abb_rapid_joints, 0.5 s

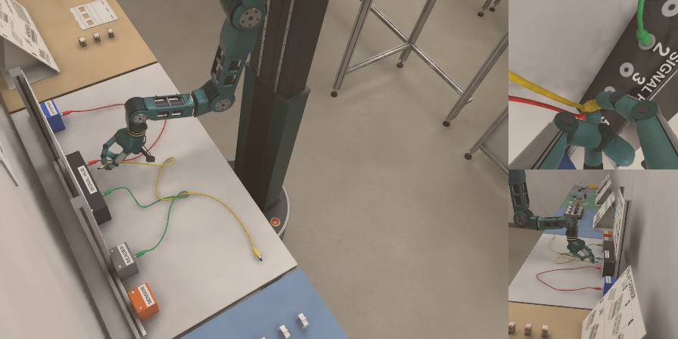R joints 19 4 97 1 -93 -10, 508 -126 919, 74 -12 -66, 65 -10 75, 20, tips 0 29 104, 11 6 153, -11 6 154. Torso joints 811. Base. Camera 801 755 2256, -42 -35 -84, -75 65 10
MoveAbsJ [19.1,3.9,97.4,1.3,-92.8,-9.8], vmax, fine, tool0;
g_MoveTo 19.7;
Set_thumb [0.0,29.2,104.3];
Set_index [11.2,6.5,153.4];
Set_middle [-10.7,6.2,153.6];
Set_torso [811.0];
Set_base [0.0,0.0,0.0];

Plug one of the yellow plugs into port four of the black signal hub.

MoveAbsJ [18.6,7.3,90.5,1.2,-89.7,-9.6], vmax, fine, tool0;
g_MoveTo 4.9;
Set_thumb [0.0,29.1,104.4];
Set_index [-0.4,-0.3,146.7];
Set_middle [0.6,-0.4,147.1];
Set_base [-0.1,0.0,0.0];
